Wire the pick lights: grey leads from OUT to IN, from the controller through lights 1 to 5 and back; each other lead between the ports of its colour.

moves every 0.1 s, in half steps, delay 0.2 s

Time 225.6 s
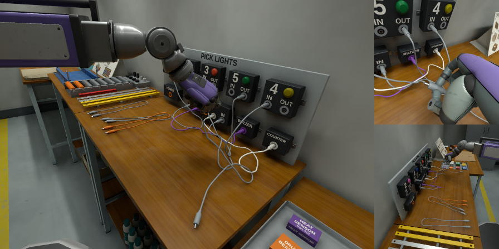C527 R518552387510592537593505463000t517537605i519557602m507532569r492529564l483531556e462507371

R548496579505554489500
R549502569503546491500
R547506555503534493500
R541506540502520496500
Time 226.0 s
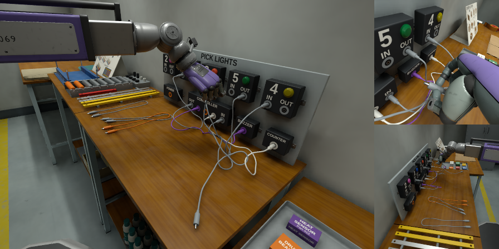C527 R527551404529590533573501432000t517537605i519557602m507532569r492529564l483531556e469508395

R533504528
R519502514t504522481i504482486
Rt503519485i503485490m500500499r500499497l500500499
Rt503514489i502489494
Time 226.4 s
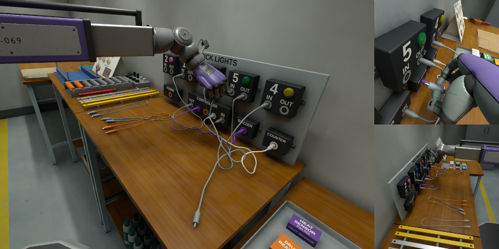C527 R535552412535589530564500423000t517537605i519557602m507532569r492529564l483531556e476509403

Rt503513490i502491495r500500498
R499498498i502490494l501500501
R505500504500502500500
R515504512498504501500
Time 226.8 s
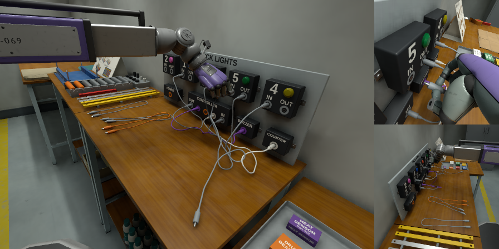C527 R536552412535589530564500423000t518537604i522558604m507532569r492528562l483531555e476509403

R523504516498506501500
R522502514i496489493m500501501r499500500l501500502
R515500512
R510498508
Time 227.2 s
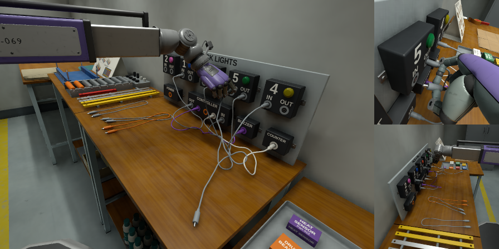C527 R539553414535589528562500422000t517537604i525557603m507532569r492529562l483531555e480510407

R507498507
R506496506
R503494505
R504492507t504515489i501486491l500500501
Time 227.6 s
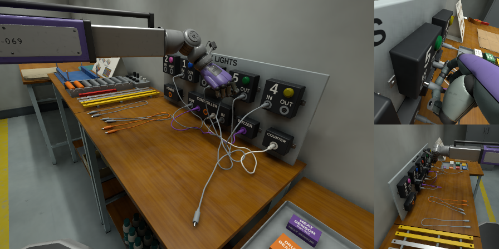C527 R541553416535589528562500421000t517537604i521558603m507533570r492528564l483531556e482510409

R504492509t505518487i502484489
R506492513t506520485i503482487
R508494516t507522482i504480485
R513498520t507525480i505479483l501500501
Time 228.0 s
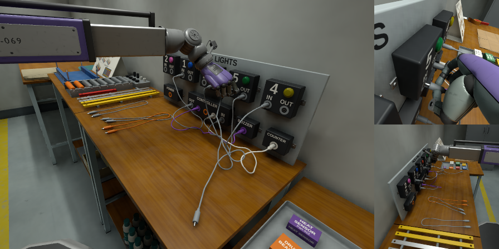C527 R541552416536589528562500421000t516538604i519558603m507533570r492528564l482531556e482509409

R515500519t506525480i506478481
R513502515
R509500513t505525479
hold
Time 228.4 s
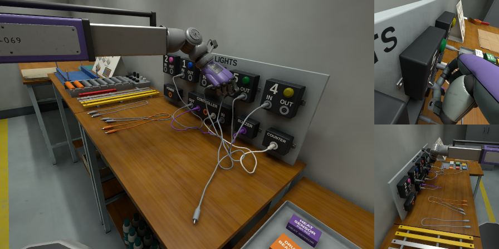C527 R542552418536589528562500421000t516538604i519558603m507533570r492528564l483531556e483509411

hold
hold
hold
R504500507
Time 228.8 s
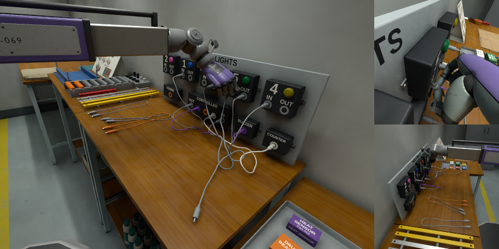C527 R543552419536589528562500421000t514538604i519558604m507533570r492528564l483531556e484509412

hold
hold
hold
hold
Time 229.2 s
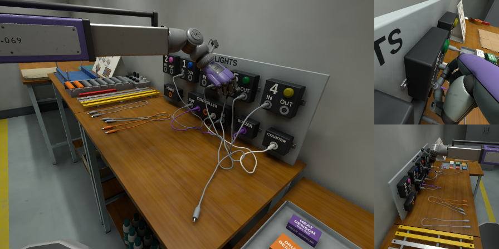C527 R543552419536589528562500421000t514538604i519558604m507533570r492528564l483531556e484509411

hold
hold
hold
hold
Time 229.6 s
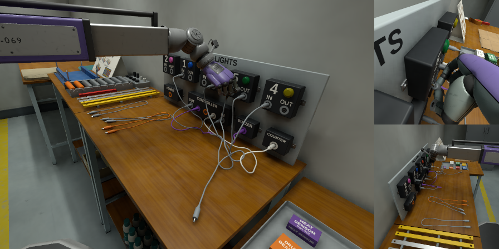C527 R543552419536589528562500421000t513538604i519558604m507533570r492528564l483531556e484509412

hold
R493498497
R480496485t509525480i506477480
R464490464498496504500
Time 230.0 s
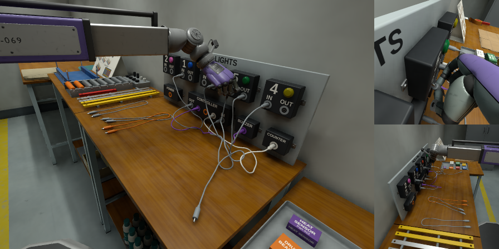C527 R543552419536589528562500421000t513538604i519558604m507533570r492528564l483531556e483509411

R452486443496494508500t508523481i505479481
R444488424496492512500t506520485i504482486m500499499r500500498l501500499
R442500414496490515500t505516489i503486490m500499498l501500498
R444516410495488518500m500499499l501500499
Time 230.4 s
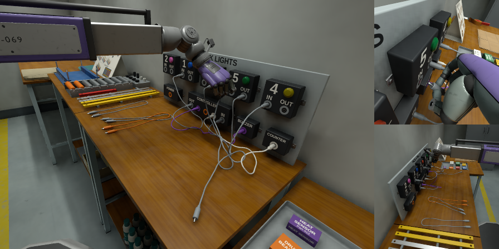C527 R536550412532590528564501423000t517538604i519557603m507533570r492528564l483531556e476506402

R448532412495486518500t504519486i504484488l501500501
R456548416495486518500t503522483i504482485m500501501r500501500
R463564424495486518500t503524481i505480484
R468580442496486515500t504526478i506479481
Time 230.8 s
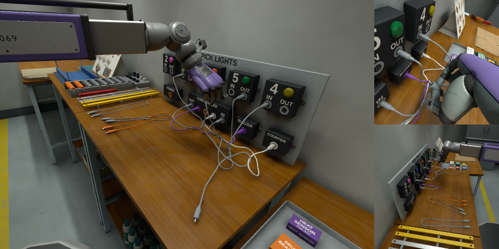C527 R525554395520594528570506429000t519537605i519557603m507532569r492528562l483531555e470508386

R465592459497488509500
R457594476499492503500l500500501
R448594484501494497500t503526478
R441590491503496493500
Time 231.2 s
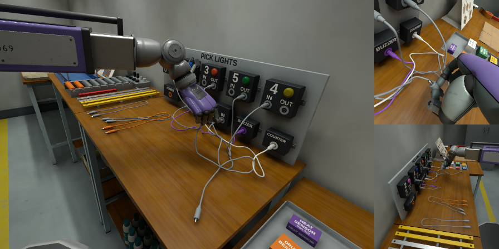C527 R518571385510596527575510435000t519537605i519557603m507533570r492529563l483531556e465521377

R443584498504496492500
R456574506506496494500
R475562512
R493546514502498499500
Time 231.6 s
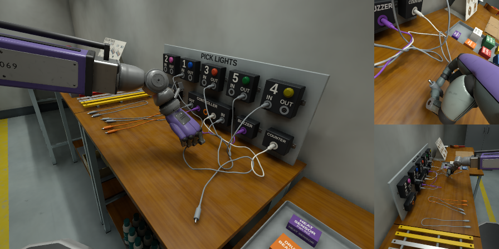C527 R508588383513595529577509437000t519537605i519557602m507533570r492529563l483531556e454535374

R503530512t502523481i505482486l501500500
R506516508t501518486i503485490m500499499r500499498l501500499
Rt500515490i502488493
Rt501517487i503486490l501500500
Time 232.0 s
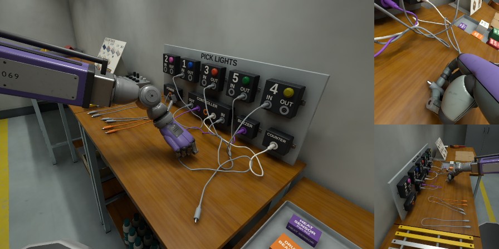C527 R506596386514594530578508439000t519538604i519557602m507533570r492529563l483531556e453540376

Rt501520485i503483488r499500500l501500501
Rt502522482i503481485m500501501l501500502
Rt503524480i505479483
Rt503525478i505479482
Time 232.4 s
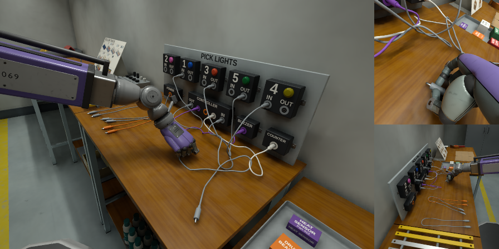C527 R506596386514594530578508438000t518537604i520557602m507532569r492528562l483531555e453541376

hold
hold
hold
hold
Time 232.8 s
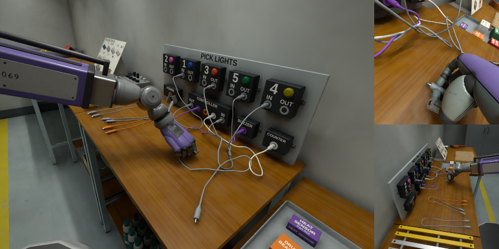C527 R506596386514594530578508439000t518538604i519557602m507533570r492528563l483531556e453541376

R499500498t502520486i504484488l500500501
R499498498t500506496i501495497r500500499l500500501
Rt500499500i500501500r501500500l501500500
R501500497r501500500l501500500
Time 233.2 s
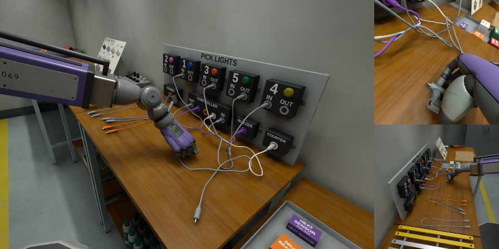C527 R506596386514594530578508438000t518538604i519557603m507533570r492528563l483530556e453540376

R498504494495500503500t500499500i500501500r499500500
R496508491492500506500t499506497i500497500m499504517r498503514l499502515
R494508492t501516490i503487493m500502513r499502511l500501512
R497506495498500504500t503525482i505480485m500501507r500501504l501501506
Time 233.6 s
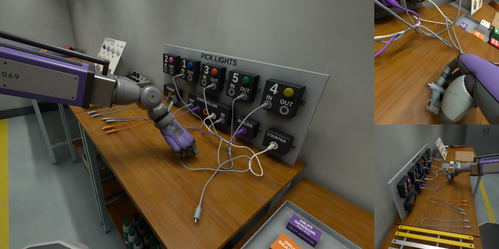C527 R506596386512595529578508438000t519536604i519559602m507533570r492528564l483530556e454540377

Rt504527479i506478482m500499496r500499496l501500497
Ri505479484l502500496
Rm500499496r500499496l501500496
Rm500499496r500499496l501500496
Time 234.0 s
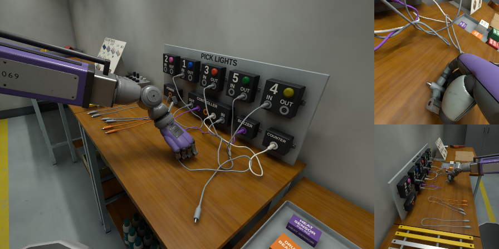C527 R505597385511596527578509438000t518537604i519557601m507534579r492529572l483531563e454540377

Rm500499496r500499496
Rm500499496r500499496l500500497
Rm500499496r500500496
hold
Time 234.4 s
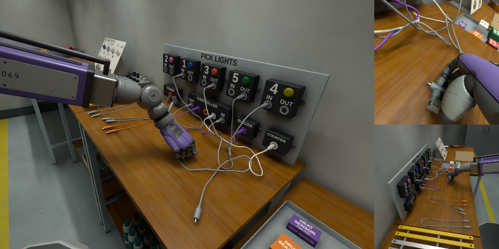C527 R505597385511596527578509438000t519538604i519557601m507533574r492528568l483531559e454540377

Rm500500497
hold
Rr500501498l501500500
R501496497
R502480499
R504454499
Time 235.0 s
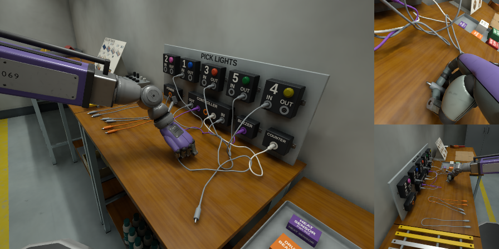C527 R505597385511596527578509438000t519538604i519557601m507532570r492529565l483531557e454540376

R508426502501502497500t502523481i504482486r499500498
R514406503501506497500t501520486i503485490m500499498r500499497l500500498
R519394507502508496500t501515489i502489493
R520388508503510493500t502518487i503486491m500500499r500500498l500500499
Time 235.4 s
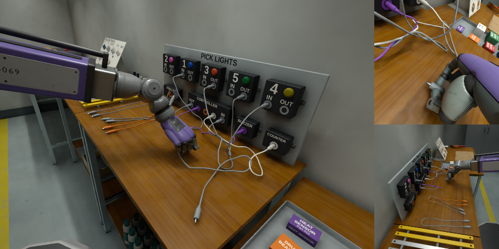C527 R506587385511596527578508438000t518538604i519557602m507532570r492529564l483531557e454530377

R516386509504510492500t503520485i503484489m500501501l501500501
R517390515503510491500t503522482i503482486l501500502
R525394526503512491500t504525480i505480484r499501500
R541412542504512488500t504527477i505478481
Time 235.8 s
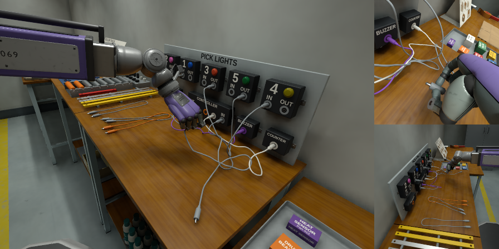C527 R510566387517595528574507433000t517538605i519558603m507532569r492528562l483531555e456514379

R557440560505512487500
R571470573505512487500
R576492577505512487500r500500499
R574502571504510488500
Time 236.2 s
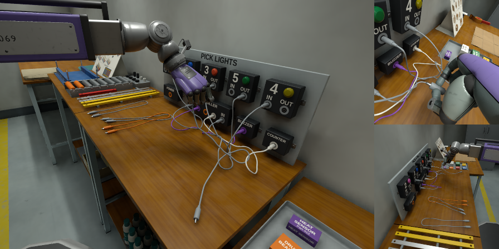C527 R519551396526592528569503428000t517538605i519557603m507532569r492529563l483531556e463506390

R565508560503506491500
R551508547503504493500
R540504534t505525479i505480483
R525502519t504521483i504483487m500500499r500500498l500500499
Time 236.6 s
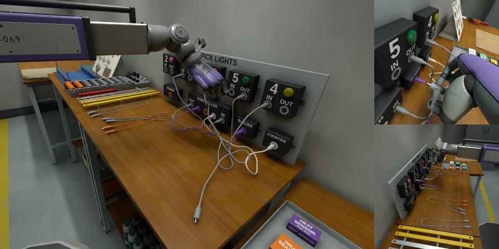C527 R533551409533590529565500424000t517538605i519558603m507532569r492529563l483531556e474509402

R511500509t503517487i503486491m500499498
Rt502513491i502490494m500499499
R499498498l501500501
Rm500501501
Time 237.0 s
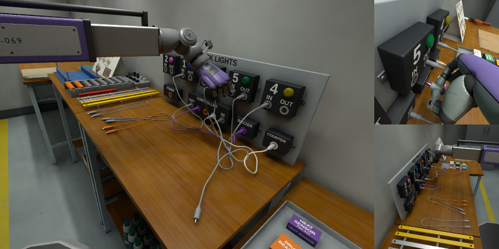C527 R537552413535589529564500423000t518538605i519558603m507532568r492529562l483531555e478509405

hold
hold
R505500504
R509500510
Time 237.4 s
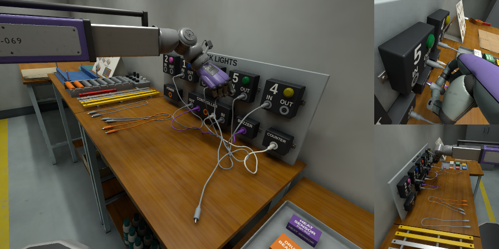C527 R537552413535589529564500423000t518538605i519558603m507532569r492529562l483531555e478509405

R515500514
R513500513
R511500509
R509498506
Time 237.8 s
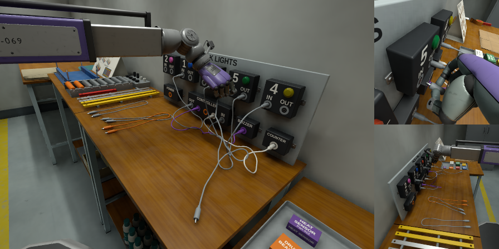C527 R540553416535589529564500423000t518538605i519558603m507532569r492529562l483531555e480510407

R508498504
R506498506
R504498502
Rt502516489i502487491r499500500l501500502
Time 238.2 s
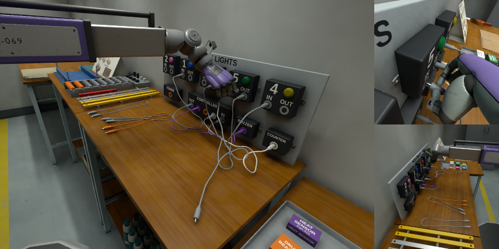C527 R541553417535589529564500423000t518538604i519558603m507532569r492529562l483531555e482510409

Rt503519487i503485489
Rt503521485i503483487
Rt504524482i503481485
R500496500t505527478i505478481
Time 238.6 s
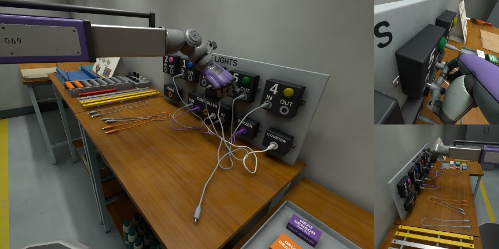C527 R542553417535589529564500423000t518538604i520558603m507532570r492529563l483531556e482510409

R498494501
hold
R500494500t505527477
R500492500
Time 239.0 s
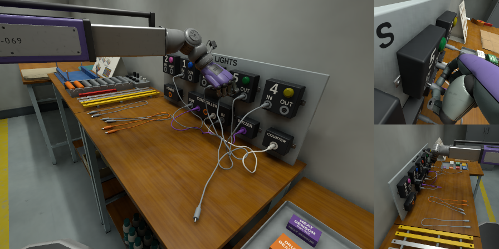C527 R541552417535589529564500423000t518538605i519558603m507532570r492529563l483531556e482509409

R501490502
R502492503
R505494504
hold
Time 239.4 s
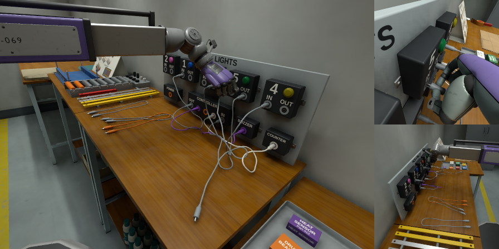C527 R541551417535589529564500423000t518538605i519558603m507532570r492529563l483531556e482509409

hold
R502496503
hold
hold
hold
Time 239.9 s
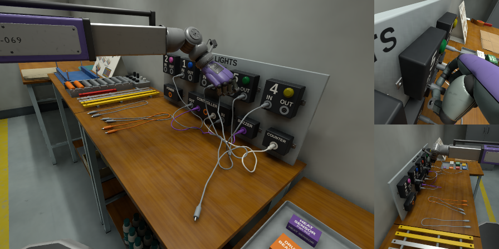C527 R542551418535589529564500423000t518538605i519558603m507532570r492529563l483531556e482509409

hold
R502494503
R503492505
R506492508
R508494512
R509496513
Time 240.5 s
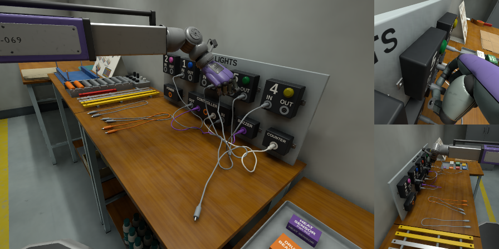C527 R542551418535589529564500423000t517538605i519558603m507532570r492529563l483531556e483508410

R510498518
R510498518
R510498518
hold
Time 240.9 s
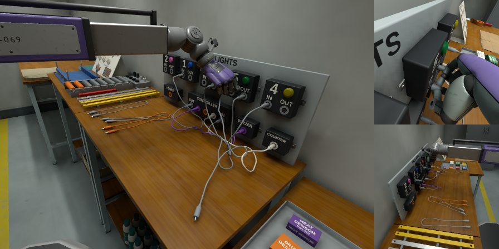C527 R543551418535589529563500423000t515539605i519558604m507532570r492529563l483531556e484508411

R506498513
hold
hold
R501498504
R498498497
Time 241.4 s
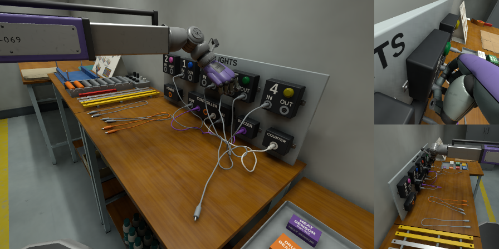C527 R543551419535589529563500423000t515539605i519559604m507532570r492529563l483531556e484508411

R497498495
R497496495
hold
hold
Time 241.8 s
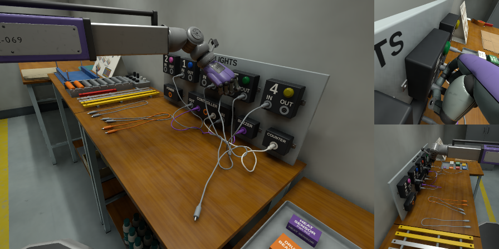C527 R543551419535589529564500423000t517539605i519558604m507532570r492529563l483531556e484508410

R498498501
R499498503t503521483i504482486l500500501
Rt501508495i501493496r500500499l500500501
R501498502t500499500i500501500r501500500l501500500
Rr501500500l501500500
Rt501499500i500501500r499500500
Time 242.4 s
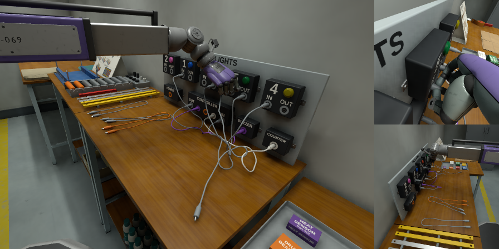C527 R543551419535589529564500423000t516539605i519558604m507532570r492529563l482531556e484508411

Rt501499500i500501500r499500500
Rt500496500i499503501
Rt501492501i499506501m500500504r500500503l500500503
Ri499507501m500501507l500500509
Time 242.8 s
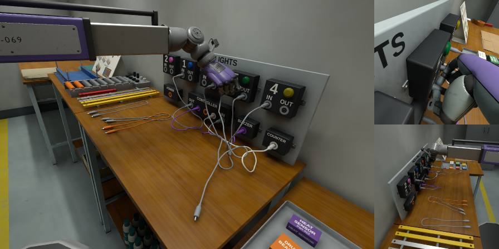C527 R543551419535589529564500423000t517536605i519561604m507532570r492529564l483531556e484508411

Rt500496500m500502512r499501509l500500507
Rt500499498i500501500m499502511r499501506l500501509
Ri500498500m499503509
R498498497t500500499m499502506r500501503l500501505
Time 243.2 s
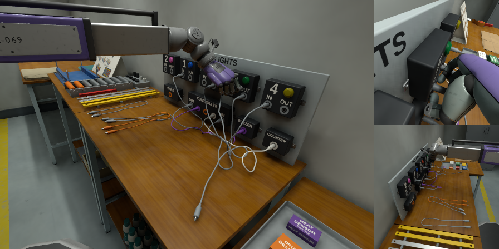C527 R543551419535589529564500423006t517530605i518568605m507534580r492529572l482530564e484508411

R487490487r500501503l500502505
R475482478500498500500m500501502r500501503l500501502
R467478469498484501500r500501503l500501502
R465484466498470504500l501501502
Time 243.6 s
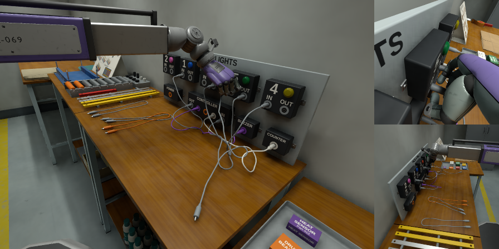C527 R541550417535589529564500423006t517530604i518566605m506536586r491531577l482532569e482507409

R462490461494454506500
R458496456491446508500
R457502454488440511500
R457508454487438509500
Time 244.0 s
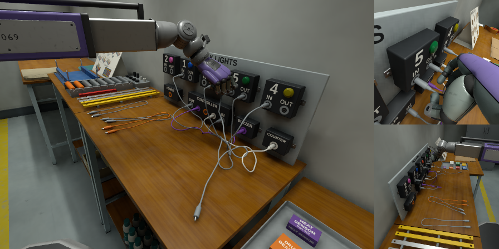C527 R534548411523591533582500443006t517530604i518566605m506536586r492531579l482533570e475505395

R463514455486436507500
R464518457487438506500
R468520459486438505500
R470522462486436505500
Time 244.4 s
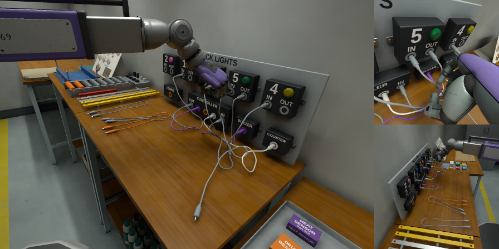C527 R526551402505595530598501481006t517530604i518565605m506536586r492531579l482533570e472505380

R474524465487434502500
R475528466487434502500
R475528466488436501500
R476528468487436499500
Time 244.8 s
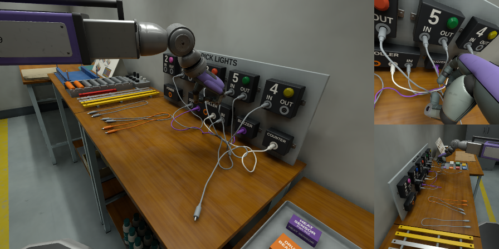C527 R520556395492597521597503523006t517530604i518565605m506536586r492531579l482533570e473507368

R479528468489436498500
R481528472491436497500
R481530472491436497500
R480528475492434496500
